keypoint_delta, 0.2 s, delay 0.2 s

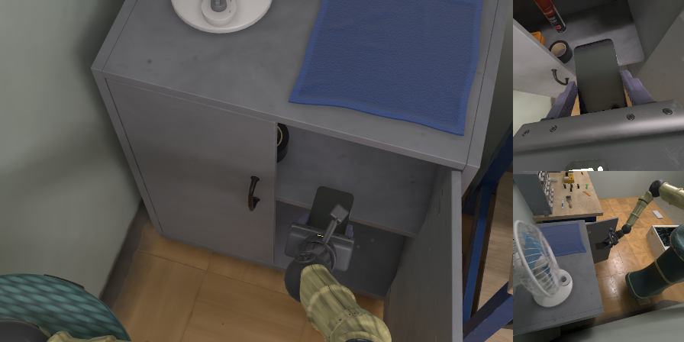R 111 1171 481, 21 70 69, 96 -1 -29, 72. Camera 1968, -1 89 45, 100 2 0

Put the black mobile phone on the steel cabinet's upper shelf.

R500536500510501497491501503
